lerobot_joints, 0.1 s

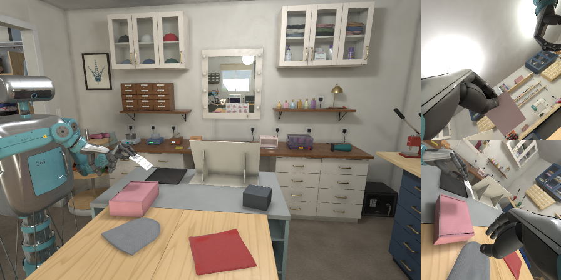R joints 101 53 -84 112 83 -54 18, 506 -136 252, 13 10 -99, 69 71 16, 24, tips 15 27 125, 21 66 125, 4 66 125. L joints 3 23 -21 130 -60 -17 73, 492 137 236, 94 -24 -24, -22 9 -97, 0, tips 16 -40 123, 21 -51 125, 5 -50 124. Torso joints 346. Base. Camera 1056 -974 585, -13 97 -22, 99 14 -1
{"right_j1.pos": 100.8, "right_j2.pos": 52.7, "right_j3.pos": -84.3, "right_j4.pos": 112.1, "right_j5.pos": 82.8, "right_j6.pos": -53.8, "right_j7.pos": 17.6, "right_grip.pos": 25, "right_thumb_x.pos": 15.1, "right_thumb_y.pos": 27.4, "right_thumb_z.pos": 124.5, "right_index_x.pos": 21.0, "right_index_y.pos": 66.2, "right_index_z.pos": 125.2, "right_middle_x.pos": 4.1, "right_middle_y.pos": 66.3, "right_middle_z.pos": 125.5, "left_j1.pos": 2.7, "left_j2.pos": 22.7, "left_j3.pos": -21.3, "left_j4.pos": 129.7, "left_j5.pos": -60.2, "left_j6.pos": -17.2, "left_j7.pos": 72.7, "left_grip.pos": 0, "left_thumb_x.pos": 15.5, "left_thumb_y.pos": -40.1, "left_thumb_z.pos": 123.4, "left_index_x.pos": 20.9, "left_index_y.pos": -50.6, "left_index_z.pos": 125.4, "left_middle_x.pos": 5.0, "left_middle_y.pos": -49.6, "left_middle_z.pos": 124.0, "t1.pos": 346.3, "forward.pos": 0.0, "left.pos": 0.0, "turn_left.pos": 0.0}

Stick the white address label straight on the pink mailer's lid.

{"right_j1.pos": 97.9, "right_j2.pos": 44.2, "right_j3.pos": -87.3, "right_j4.pos": 103.8, "right_j5.pos": 86.9, "right_j6.pos": -50.8, "right_j7.pos": 6.3, "right_grip.pos": 24, "right_thumb_x.pos": 15.3, "right_thumb_y.pos": 27.3, "right_thumb_z.pos": 124.5, "right_index_x.pos": 21.2, "right_index_y.pos": 65.8, "right_index_z.pos": 125.6, "right_middle_x.pos": 4.1, "right_middle_y.pos": 66.3, "right_middle_z.pos": 125.5, "left_j1.pos": -1.0, "left_j2.pos": 10.5, "left_j3.pos": -24.2, "left_j4.pos": 124.9, "left_j5.pos": -79.2, "left_j6.pos": -15.3, "left_j7.pos": 78.1, "left_grip.pos": 0, "left_thumb_x.pos": 18.1, "left_thumb_y.pos": -56.0, "left_thumb_z.pos": 117.4, "left_index_x.pos": 19.9, "left_index_y.pos": -39.7, "left_index_z.pos": 120.7, "left_middle_x.pos": 5.0, "left_middle_y.pos": -42.6, "left_middle_z.pos": 119.7, "t1.pos": 346.3, "forward.pos": -0.1, "left.pos": 0.2, "turn_left.pos": 0.0}
